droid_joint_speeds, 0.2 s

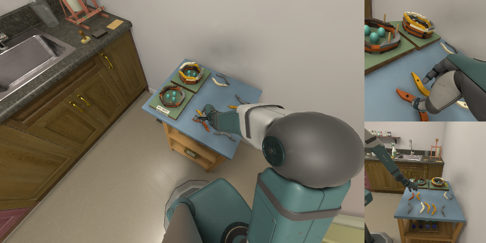R joints -67 32 121 -14 27, 242 509 64, -21 21 -95, 70 71 0, 22, tips 15 21 124, 15 73 125, 6 43 74. Torso joints 608. Base. Head 62 63. Camera -30 229 740, 21 40 -89, 88 -47 0

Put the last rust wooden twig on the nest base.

[0.00, 0.04, 0.00, -0.04, 0.00, 0.84, 0.001, 0.028, 0.000, 0.001, -0.019, 0.000, 0.000, 0.000, 0.000, 0.000, 0.000, 0.000, 0.00, 0.00, 0.00]
